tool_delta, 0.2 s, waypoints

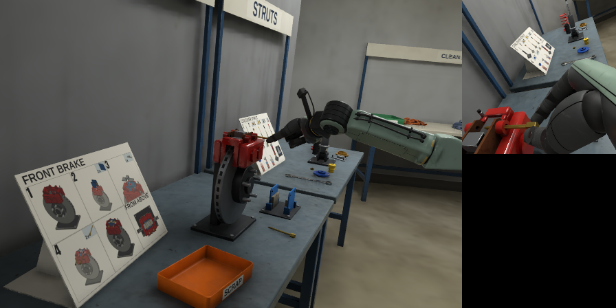R 153 211 1182, -75 53 40, 47 0 88, 0, tips 22 42 149, 22 68 150, 8 55 76, -14 52 67. Base. Camera 1241, 2 22 97, 100 -9 0

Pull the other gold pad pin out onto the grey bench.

R486502474500500500499t501530488i505470486m500499501r500500500 B500500500
